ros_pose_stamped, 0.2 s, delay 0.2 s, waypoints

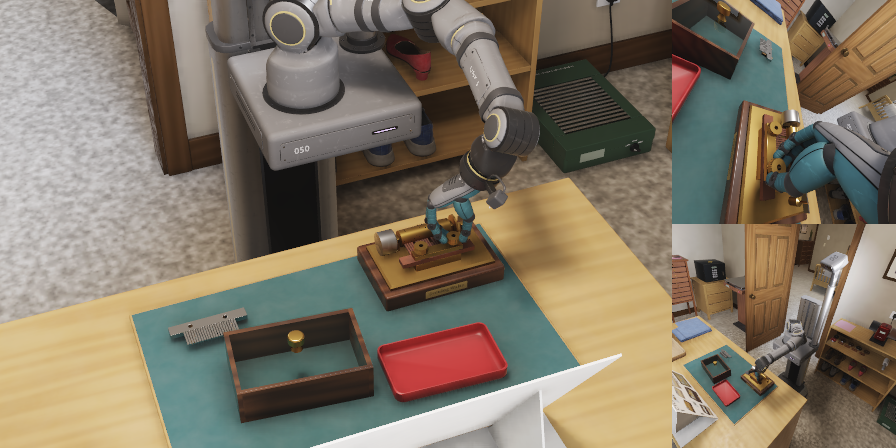R 520 93 95, 10 13 -99, -62 -77 -16, 16, tips 13 25 105, 20 54 105, 5 54 105. Base. Camera 1693 -472 1221, -73 23 -65, 33 94 -3
pose: {position: {x: 0.5199, y: 0.0930, z: 0.0947}, orientation: {x: -0.940, y: 0.331, z: -0.027, w: 0.077}}
gripper: {position: 0.0160}
thumb: {thumb_x: 0.0128, thumb_y: 0.0251, thumb_z: 0.1045}
index: {index_x: 0.0197, index_y: 0.0536, index_z: 0.1051}
middle: {middle_x: 0.0051, middle_y: 0.0539, middle_z: 0.1053}
base: {forward: 0.0000, left: 0.0000, turn_left: 0.000}

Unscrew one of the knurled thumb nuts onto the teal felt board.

pose: {position: {x: 0.5199, y: 0.0930, z: 0.0967}, orientation: {x: -0.995, y: 0.052, z: -0.008, w: 0.085}}
gripper: {position: 0.0003}
thumb: {thumb_x: 0.0131, thumb_y: 0.0344, thumb_z: 0.1017}
index: {index_x: 0.0192, index_y: 0.0498, index_z: 0.1039}
middle: {middle_x: 0.0050, middle_y: 0.0497, middle_z: 0.1040}
base: {forward: 0.0003, left: -0.0003, turn_left: 0.001}
